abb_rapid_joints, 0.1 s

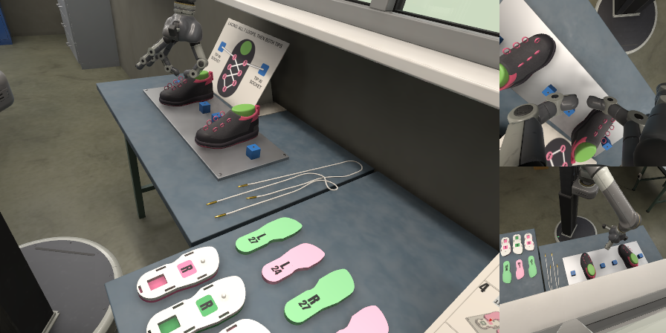R joints 88 46 53 89 -65 87 -133, 388 -461 181, -13 6 -99, 14 99 4, 13, tips 0 -19 158, 30 124 157, 0 17 160, -30 124 157. Torso joints 754. Base. Camera -551 -711 532, 81 1 -58, 7 -99 9
MoveAbsJ [87.9,45.9,53.4,89.3,-65.3,87.2,-133.0], vmax, fine, tool0;
g_MoveTo 12.9;
Set_thumb [0.0,-19.4,157.8];
Set_index [30.3,124.3,157.1];
Set_middle [0.0,16.9,159.8];
Set_ring [-30.3,124.3,157.1];
Set_torso [754.1];
Set_base [0.0,0.0,0.0];

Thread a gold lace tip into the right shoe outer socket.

MoveAbsJ [87.9,45.9,53.3,89.4,-65.2,87.1,-132.6], vmax, fine, tool0;
g_MoveTo 13.1;
Set_thumb [0.0,-19.3,158.0];
Set_index [30.3,124.2,156.8];
Set_middle [0.0,17.2,160.0];
Set_ring [-30.3,124.2,156.8];
Set_base [13.5,-0.8,-7.1];
